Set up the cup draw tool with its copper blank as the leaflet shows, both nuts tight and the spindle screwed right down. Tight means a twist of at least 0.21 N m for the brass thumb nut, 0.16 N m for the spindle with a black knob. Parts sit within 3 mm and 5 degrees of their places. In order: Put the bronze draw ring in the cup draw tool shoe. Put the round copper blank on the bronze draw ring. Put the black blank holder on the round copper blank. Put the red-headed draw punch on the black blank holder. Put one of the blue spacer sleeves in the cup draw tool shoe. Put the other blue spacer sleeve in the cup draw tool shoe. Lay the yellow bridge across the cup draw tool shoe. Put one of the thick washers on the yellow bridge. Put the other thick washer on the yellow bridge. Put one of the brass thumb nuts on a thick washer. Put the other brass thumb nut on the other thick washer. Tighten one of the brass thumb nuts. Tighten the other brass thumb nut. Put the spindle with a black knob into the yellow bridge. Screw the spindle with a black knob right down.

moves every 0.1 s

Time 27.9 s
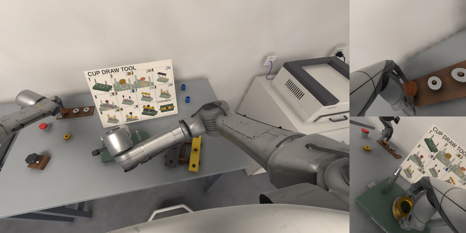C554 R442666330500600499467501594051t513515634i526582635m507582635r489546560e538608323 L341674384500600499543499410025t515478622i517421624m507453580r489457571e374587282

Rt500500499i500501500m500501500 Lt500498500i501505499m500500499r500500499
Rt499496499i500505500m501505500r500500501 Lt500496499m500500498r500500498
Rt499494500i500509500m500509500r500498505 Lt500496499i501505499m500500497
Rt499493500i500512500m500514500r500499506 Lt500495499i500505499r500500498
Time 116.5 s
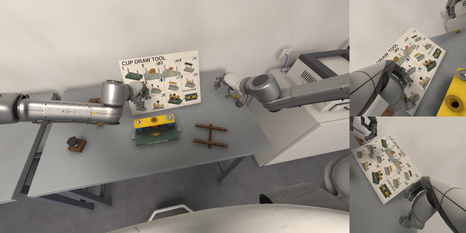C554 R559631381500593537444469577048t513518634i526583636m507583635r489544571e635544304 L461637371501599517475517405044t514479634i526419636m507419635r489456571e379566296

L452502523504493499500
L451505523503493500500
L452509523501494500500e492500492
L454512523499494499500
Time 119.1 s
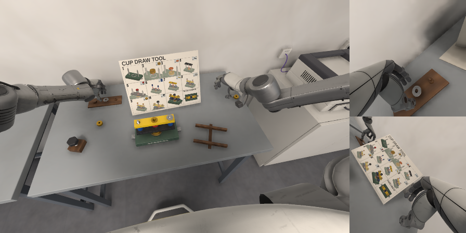C554 R559631381500593537444469577048t513518634i526583636m507583635r489544571e636544303 L393665407500600500506500400044t514479634i526419635m507419635r489456571e390571304

hold
L501499496
hold
hold
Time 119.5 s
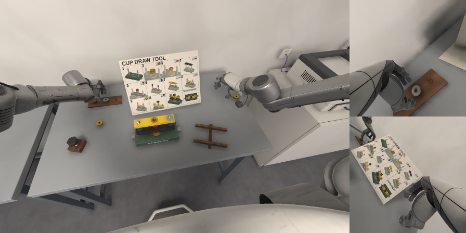C554 R559631381500593537444469577048t513518634i526583636m507583635r489544571e636544303 L394665406500600500506500400044t514479634i526419636m507419635r489456571e389571303

L504508499e511508505
L507518500e518516507
L506521499e519519506
R500499499 L503515499e516515504
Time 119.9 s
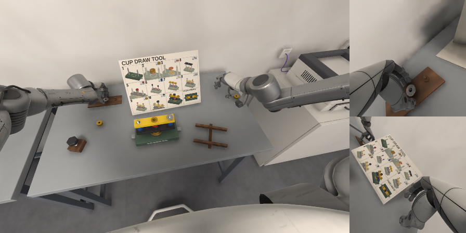C554 R559631381500593537444469577048t513518634i526583636m507583635r489544571e636543303 L395671407500600500506500400044t514479634i526419635m507419635r489456571e393575305

L501508497
hold
hold
L500499497
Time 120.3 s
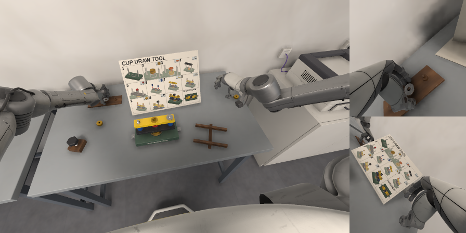C554 R559631380500593537444469577048t513518634i526583636m507583635r489544571e636543303 L396673407500600500506500400044t514479634i526419635m507419635r489456571e395577305

hold
hold
hold
Lt501497500i500503500m500503500
Lt501495500i500505500m500505500
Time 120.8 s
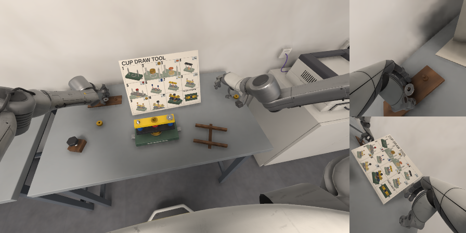C554 R559631381500593537444469577048t513518634i526583636m507583635r489544571e636543303 L396673407500600500506500400042t514479634i526421635m507421635r489456571e395577305

Li500505500
Lt501495500i500505500m500505500
Lt501495500i500505500m500505500
Lt501495500i500505500m500505500
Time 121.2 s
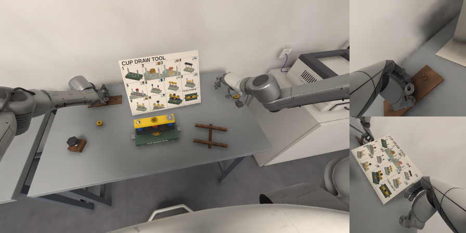C554 R559631381500593537444469577048t513518634i526583636m507583635r489544571e636543303 L396673407500600500506500400032t514474634i526426636m507427635r489456571e395577305

Lt501495500i500500499m500505500
Lt501495500i500499500m500502500
Lt501494500m500499500
Lt500496499i500501500m500502499
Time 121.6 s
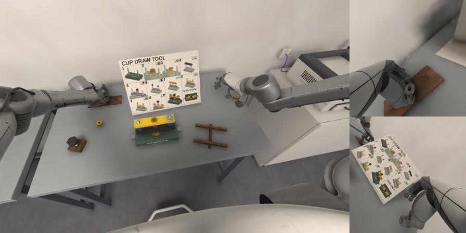C554 R559631381500593537444469577048t513518634i526583636m507583635r489544571e636543304 L396673407500600500506500400027t515470635i526426636m507428636r489456571e395577305

Lt501489497i499506499m500507498r500500498
Lt502482494i499510497m500512496r500500497
L500494497t502479493i499510497m500512495r500500497
L501485497t502479493i499511497r500500497
